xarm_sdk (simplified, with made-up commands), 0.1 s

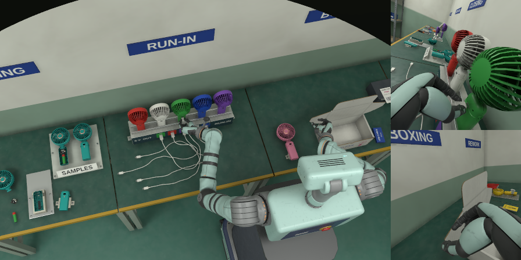R 389 -248 256, 75 25 -62, 31 -95 -1, 14, tips 13 21 105, 13 58 105, 6 37 62. L 576 351 166, 91 7 -42, 13 -98 12, 0, tips 12 -32 103, 13 -51 105, 5 -38 53. Base. Camera -229 516 1894, 39 -11 -91, -23 -97 2
right.set_servo_cartesian([389.1, -247.9, 256.1, -179.5, -52.0, 17.8])
right.set_gripper_position(147)
right.move_thumb(12.9, 21.1, 104.8)
right.move_index(13.1, 58.2, 104.9)
right.move_middle(5.6, 36.9, 61.9)
left.set_servo_cartesian([576.4, 351.0, 166.3, 163.6, -64.1, 22.5])
left.set_gripper_position(0)
left.move_thumb(11.5, -32.4, 103.4)
left.move_index(12.9, -51.3, 105.3)
left.move_middle(5.4, -37.8, 52.7)
base.move(0.0, 0.0, 0.0)

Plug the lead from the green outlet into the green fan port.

right.set_servo_cartesian([390.8, -247.7, 255.5, -179.4, -51.9, 17.8])
right.set_gripper_position(149)
right.move_thumb(13.0, 21.1, 104.9)
right.move_index(13.0, 58.1, 104.9)
right.move_middle(5.5, 37.2, 61.1)
left.set_servo_cartesian([584.5, 349.5, 165.3, 153.1, -67.0, 34.8])
left.move_thumb(19.1, -54.9, 92.7)
left.move_index(17.8, -26.6, 93.6)
left.move_middle(5.4, -37.8, 52.6)
base.move(0.1, 0.1, 0.0)
